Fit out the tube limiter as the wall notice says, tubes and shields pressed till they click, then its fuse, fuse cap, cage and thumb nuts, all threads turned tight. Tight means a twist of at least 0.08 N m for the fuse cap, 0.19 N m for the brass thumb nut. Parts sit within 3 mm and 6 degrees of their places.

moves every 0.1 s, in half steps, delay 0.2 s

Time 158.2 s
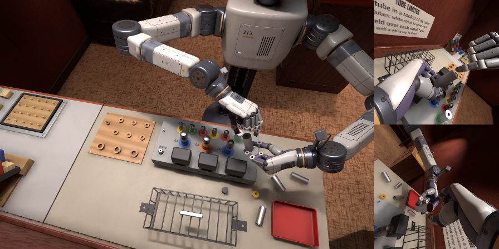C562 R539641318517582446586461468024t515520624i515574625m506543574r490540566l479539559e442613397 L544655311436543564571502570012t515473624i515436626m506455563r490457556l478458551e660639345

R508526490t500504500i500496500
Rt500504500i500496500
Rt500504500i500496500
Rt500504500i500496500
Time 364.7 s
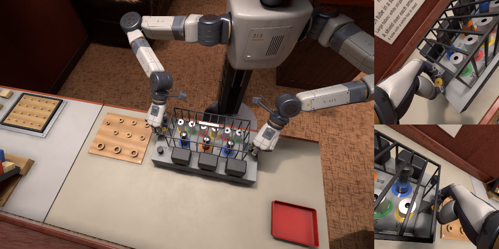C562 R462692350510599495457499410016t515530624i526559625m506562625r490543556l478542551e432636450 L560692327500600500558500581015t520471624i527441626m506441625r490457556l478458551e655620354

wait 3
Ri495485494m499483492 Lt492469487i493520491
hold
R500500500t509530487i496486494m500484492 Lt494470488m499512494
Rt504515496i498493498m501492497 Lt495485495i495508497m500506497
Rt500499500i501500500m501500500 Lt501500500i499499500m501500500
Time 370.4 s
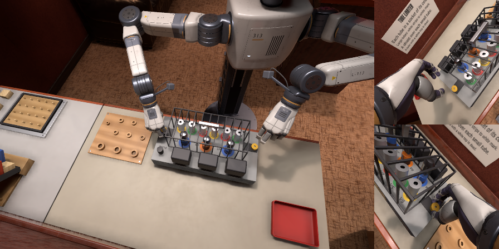C562 R462692350511599501513500401016t511530624i525560625m506562625r490540559l479540554e432631452 L560658327500600500559500581036t516479624i523427625m506428625r490460566l479461559e657601359

R496500501502544501500t512531487i496483493m499482491l500501498
R495500502502544501500
R497500501500538500500t514531487r499501499l500501499
hold
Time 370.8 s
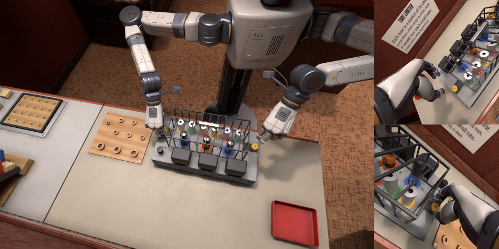C562 R462692350511599499486500401015t508531623i524561625m506562625r490541557l478541552e432631452 L560658327500600500559500581036t516479624i523427625m506428625r490460566l479461559e657601359

Rt516531487i496482493r499502499
hold
R499500502t517531487
hold
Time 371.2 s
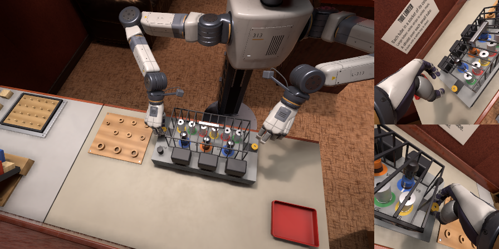C562 R462692349511599497473500404015t508531623i525560625m506562625r490543556l478542551e432631451 L560658327500600500559500581036t516479624i523427625m506428625r490460566l479461559e657601359

R499500502500502500500t518531486m499483492
Rt510518494i497489496m500492496
Rt499502500i500498500m501502501
Rt498498500i500501500m501506502
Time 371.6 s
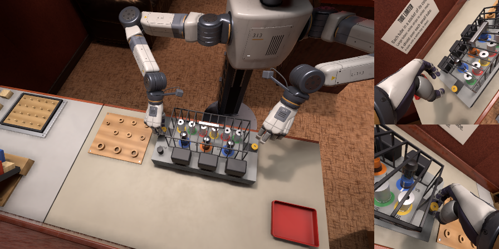C562 R461692350510599497473500404013t510531623i525562626m504557624r489543556l478542551e432631451 L560658327500600500559500581036t516479624i523427625m506428625r490460566l479461559e657601359

Rt499496500i499502499m501507501
Rt501491500i500509499m500511501r500499502l500499501
Rt505489501i499511499m501512500r500498504l501498503
Rt505494501i499508500m500507500r501497505l501498506
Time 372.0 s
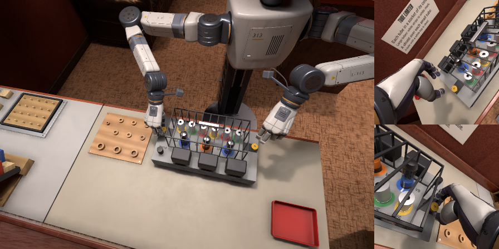C562 R462692350511599497473500404025t509526623i525566626m506567625r490543556l478542551e432631451 L560658327500600500559500581036t516479624i523427625m506428625r490460566l479461559e657601359

Rt504499501i499502500m500502500r500499506l500500504
Rt502501500m500499500l500500502
Ri500498500r500501503l500500502
Ri500499500r500500502
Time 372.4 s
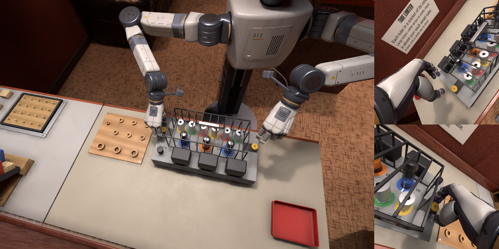C562 R462692350511599497472500404038t514521624i524573625m506573625r490540563l478540556e432631451 L560658327500600500559500581036t516479624i523427625m506428625r490460566l479461559e657601359

Rt501500500r500500502
Rl501500501
R500500500500496500500
R502500501500472500500e499484502
R502500501500444500500l500499501e499458497 Le500504500
R501500498500426500500e498450489 Le500502500
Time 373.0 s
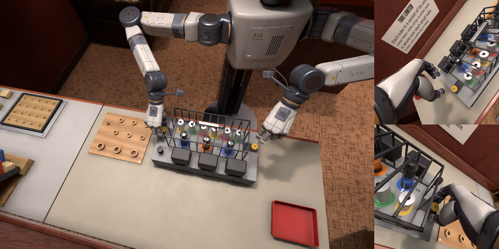C562 R462692350511599497474500403037t515521624i524572625m506573625r490541566l479540559e432631451 L560658327500600500559500581036t516479624i523427625m506428625r490460566l479461559e657601359

R499498496500422500500
R499500496499420502500
R499498497498438499500
R500498500498466499500
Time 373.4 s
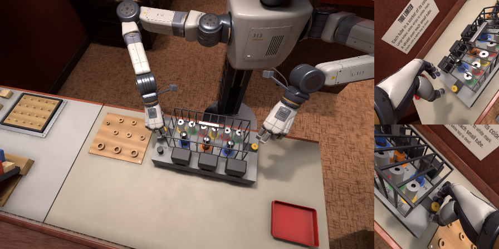C562 R462692350510599503520501402037t515521624i524572625m506573625r490541566l478539559e431624448 L560658327500600500559500581036t516479624i523427625m506428625r490460566l479461559e657601359

hold
R502500501
hold
Rt500505500i500495500m500495500
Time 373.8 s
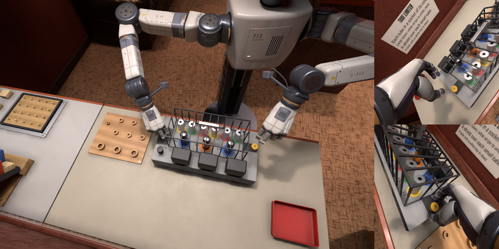C562 R462692350510599504541500409037t515521624i524572625m506573625r490541566l478539559e431625447 L560658327500600500559500581036t516479624i523427625m506428625r490460566l479461559e657601359

hold
Ri500495500m500495500
Rt500504500i500495500m500495500
Rt500504500i500495500m500495500
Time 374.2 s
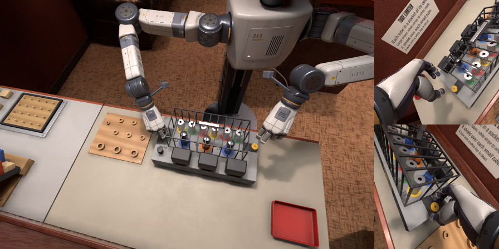C562 R462692349510599504540500409028t515525624i524568625m506568625r490541566l478539559e431625447 L560658327500600500559500581036t516479624i523427625m506428625r490460566l479461559e657601359

Rt500504500i500495500m500495500
Rt499500500i500499500m500499500
Rt501514496i499493498m500494497r500500499l501500499
Rt503528490i498487495m500488494r500500497l501500497
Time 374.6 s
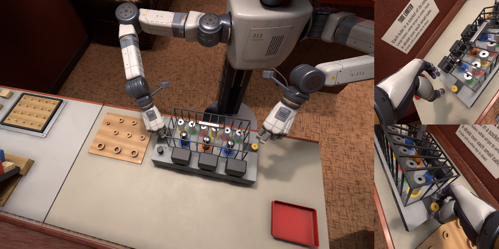C562 R462692349510599504540500409020t515528624i524563626m506564625r490541566l479539559e431625447 L560658327500600500559500581036t516479624i523427625m506428625r490460566l479461559e657601359

Rt504535485i497483493m499484492
R500500500500502500500t504533485r500500497l501500497
R500500500500516500500t504534485i497482493m499483492r500500497
R500500500500532500500m500484493l501501498
R500500500500542500500i496482493r500500497l500500498
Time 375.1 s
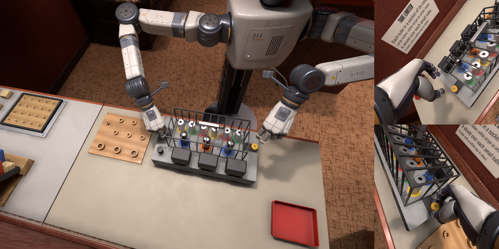C562 R462692350510599504538500407016t515531624i525562625m505561624r490540562l479539556e431625447 L560658327500600500559500581036t516479624i523427625m506428625r490460566l479461559e657601359

R500500500500542500500
R500500500500542500500r500501497l500500498
R497500501500542500500e502504511
R496500501500544500500t511533485r500501498
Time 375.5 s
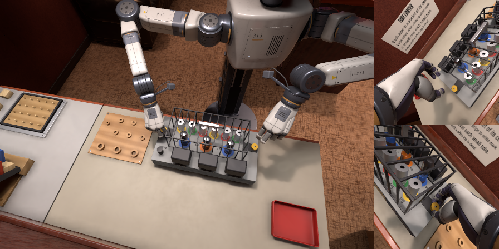C562 R463692350510599501512500401015t510531623i524561625m505562625r490541559l479539553e432623449 L560658327500600500559500581036t516479624i523427625m506428625r490460566l479461559e657601359

R496500501500544500500m501483492r500501498l500501499
R494500500500546500500
R497500501500542500500t515533485i496482493r499501499l500501499
R497500501500528500500
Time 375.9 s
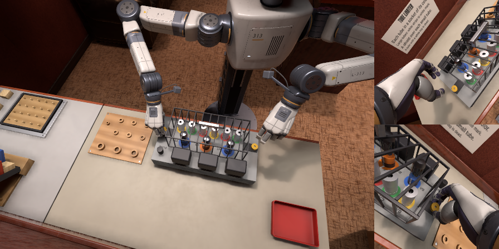C562 R462692350510599498484500401015t508532623i524561625m508563625r490542556l479540552e432624450 L560658327500600500559500581036t516479624i523427625m506428625r490460566l479461559e657601359

hold
Rt518533485m497482492r500501500l500501500
hold
Rt518532486i498483493m498483492
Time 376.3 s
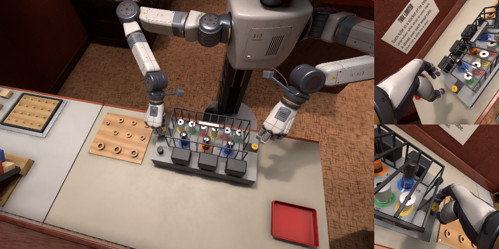C562 R462692350510599497473500404015t507532623i523561625m508563625r490542556l478541551e431624449 L560658327500600500559500581036t516479624i523427625m506428625r490460566l479461559e657601359

Rt509516495i499491497m500492496
Rt499500500i499500500m501500500r500499500l500499500
Rt499498500i499502500m500503500
Rt500496500i499504500m500504500
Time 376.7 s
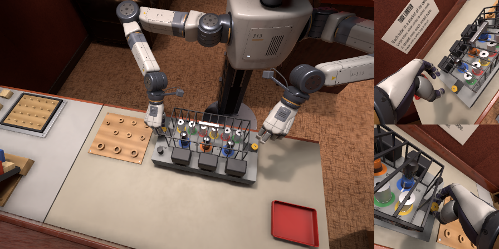C562 R462692350510599497473500404017t508531623i524562625m508563625r490543556l478542551e431624449 L560658327500600500559500581036t516479624i523427625m506428625r490460566l479461559e657601359

Rt503490500i499510500m500510500r500499502l501500501
Rt506490501i499511500m499508500r500499504l501498503
Rt505494501i500506500m499504500l501499505
Rt504499501i501500500m499500500r500499506
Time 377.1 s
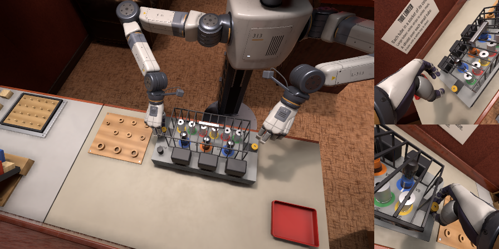C562 R462692350510599497472500404035t510522624i523572625m508572625r490541558l478540553e431624449 L560658327500600500559500581036t516479624i523427625m506428625r490460566l479461559e657601359

Rl500500502
Rt502501500r500500504l500500502
Rr500500502
Rr500500502l500500502
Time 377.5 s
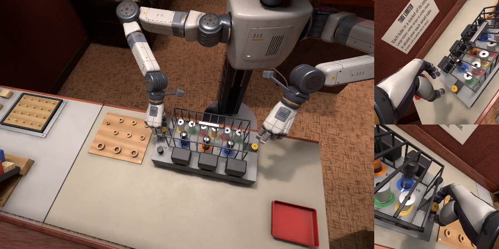C562 R462692350510599497472500404036t514521624i524572625m507572625r490540565l478539557e431624449 L560658327500600500559500581036t516479624i523427625m506428625r490460566l479461559e657601359

hold
R500494500l501500501
R500468500l501500501
R494436500499496502500
R475404499501482504500e509498529
R458388499503468510500e507502526 Le497494501
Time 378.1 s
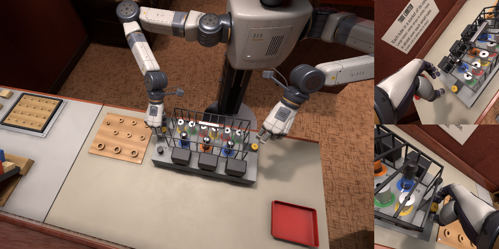C562 R462689350510599497472500404036t515521624i524572625m507572625r490540566l479539559e432624451 L560658327500600500559500581036t516479624i523427625m506428625r490460566l479461559e657601359

R444386496502460513500e505502515
R442396496502460513500e501502504
R450422497501468509500e498506493
R465442498501480504500
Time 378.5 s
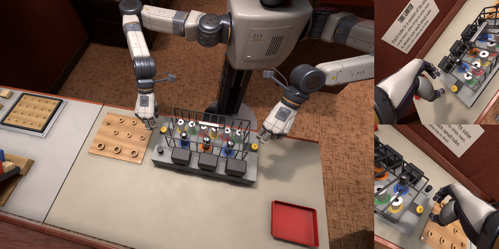C562 R453668349504600499492499400036t515521624i524572625m507572625r490540566l479539559e433624454 L560658327500600500559500581036t516479624i523427625m506428625r490460566l479461559e657601360

R481470499501490503500
hold
R498498499
hold
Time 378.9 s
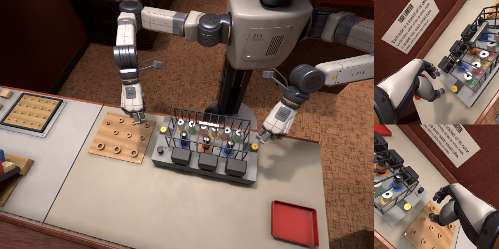C562 R447658349501600500505500400036t515521624i524572625m507572625r490540566l479539559e433625453 L560658327500600500559500581036t516479624i523427625m506428625r490460566l479461559e657601360

hold
hold
hold
hold
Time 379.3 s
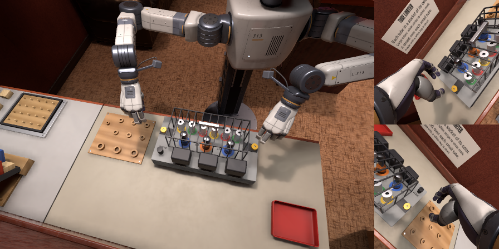C562 R447658349501600500505500400036t515521624i524572625m507572625r490540566l479539559e432625453 L560658327500600500559500581036t516479624i523427625m506428625r490460566l479461559e657601360

hold
hold
hold
hold
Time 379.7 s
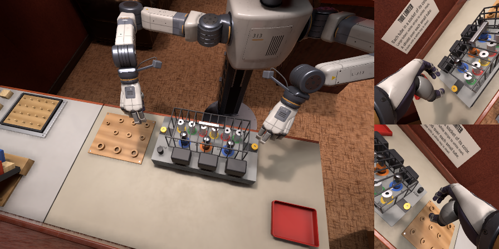C562 R447658349500600500504500400036t515521624i524572625m507572625r490540566l479539559e432625453 L560658327500600500559500581036t516479624i523427625m506428625r490460566l479461559e657601360

hold
hold
hold
hold
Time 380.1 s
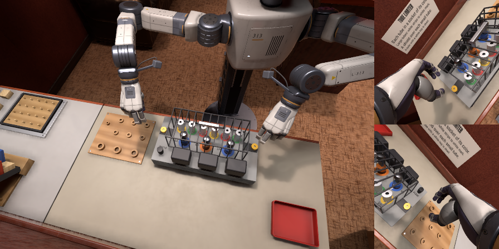C562 R447658349500600500504500400036t515521624i524572625m507572625r490540566l479539559e432625453 L560658327500600500559500581036t516479624i523427625m506428625r490460566l479461559e657601360

done
